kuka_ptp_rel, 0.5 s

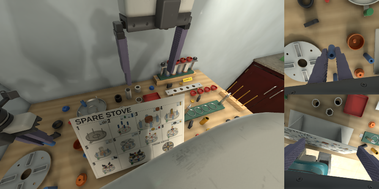R joints 135 39 -98 110 -50 98 -109, 342 -149 1198, 0 0 -100, 0 -100 0, 128. L joints 111 61 -118 116 95 -76 46, 405 284 951, 1 0 -100, -12 -99 0, 18. Torso joints 401. Base. Head -24 49. Camera 141 -32 1367, 60 -27 -75, -41 -91 0

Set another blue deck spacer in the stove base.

R: PTP_REL {A1 -0.07, A2 0.04, A3 -0.05, A4 0.21, A5 -0.09, A6 -0.16, A7 0.10}
L: PTP_REL {A1 -0.70, A2 -16.86, A3 5.13, A4 -18.18, A5 8.35, A6 -2.76, A7 -2.37}
L: GRIP(0.5)
SET_torso({t1 1.3})
